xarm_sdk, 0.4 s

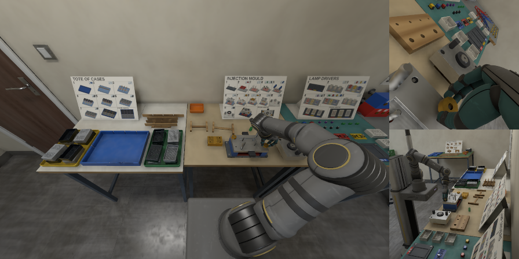R 430 -229 96, 0 0 -100, 4 -100 0, 19, tips 13 23 104, 21 53 105, 6 56 105. Base. Head 0 48. Camera 18 158 675, 67 0 -74, 0 -100 0
arm.set_servo_cartesian([430.4, -229.3, 95.9, -179.9, -0.2, 2.5])
arm.set_gripper_position(202)
arm.move_thumb(13.3, 22.9, 104.1)
arm.move_index(20.6, 53.2, 105.3)
arm.move_middle(5.7, 56.1, 105.3)
base.move(0.0, 0.0, 0.0)
head.move(0.0, 48.0)

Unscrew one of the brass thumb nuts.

arm.set_servo_cartesian([427.6, -228.3, 95.3, -179.9, 0.1, 60.9])
arm.set_gripper_position(48)
arm.move_thumb(11.3, 31.6, 102.3)
arm.move_index(19.5, 49.1, 104.2)
arm.move_middle(5.7, 51.1, 103.3)
base.move(0.0, 0.1, 0.0)
head.move(0.1, 48.1)
